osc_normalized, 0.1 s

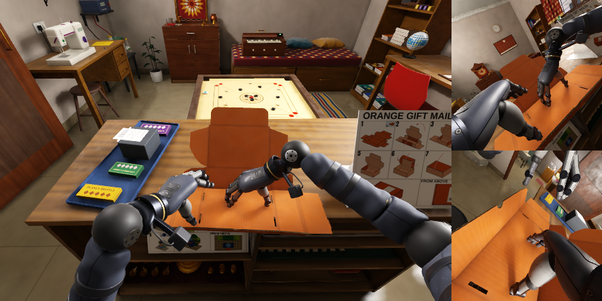R 523 -70 15, 1 3 -100, 0 100 3, 96, tips 16 -11 122, 22 106 124, 5 109 125, -13 107 122, -28 104 102. L 452 63 119, 31 -32 -89, -84 34 -42, 88, tips 14 4 125, 21 -98 127, 4 -100 125, -12 -100 122, -28 -100 105. Base. Head 0 40. Camera 133 0 556, 77 0 -64, 0 -100 0

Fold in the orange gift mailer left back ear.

[0.000, 0.000, 0.000, 0.000, 0.000, 0.000, -0.84, 0.000, 0.000, 0.000, 0.000, 0.000, 0.000, 0.000, 0.000, 0.000, 0.000, 0.000, 0.000, 0.000, 0.000, 0.000, 0.002, 0.009, 0.001, 0.001, 0.012, 0.005, -0.81, 0.000, 0.000, 0.000, 0.000, 0.000, 0.000, 0.000, 0.000, 0.000, 0.000, 0.000, 0.000, 0.000, 0.000, 0.000, 0.000, 0.000, 0.000, 0.000, 0.000]
